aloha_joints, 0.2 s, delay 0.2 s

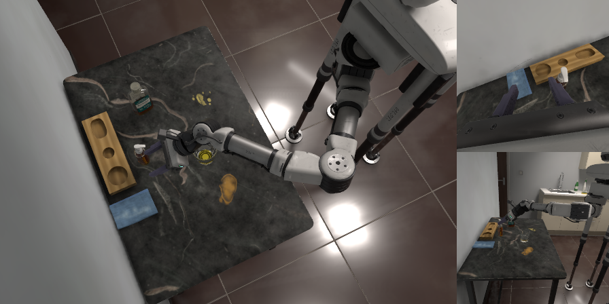R joints -46 100 97 107 130 47 -65, 889 -116 912, 76 -24 -60, -31 -95 -1, 62. Torso joints 559. Base. Camera 926 329 2102, -20 -27 -94, -84 55 2
[-0.798, 1.751, 1.689, 1.874, 2.265, 0.828, -1.138, 0.56, 0.559, 0.000, 0.000, 0.000]

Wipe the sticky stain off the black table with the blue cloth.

[-0.735, 1.666, 1.752, 1.652, 2.331, 0.798, -1.146, 0.56, 0.559, 0.000, 0.000, 0.000]
